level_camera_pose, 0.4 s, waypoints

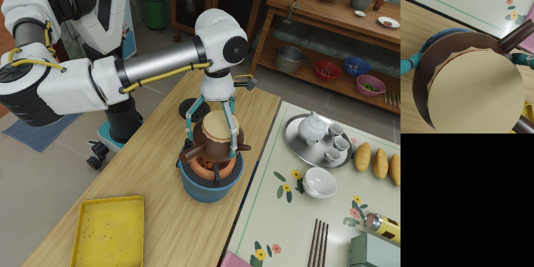R 100 528 388, 15 97 -20, -57 -8 -82, 137, tips 0 -73 199, 65 40 200, -65 39 200. Camera 1539, 7 80 60, 100 -9 0
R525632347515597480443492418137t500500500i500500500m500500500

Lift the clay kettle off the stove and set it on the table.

R546632377520597485468492406123t500544498i445464494m557464494
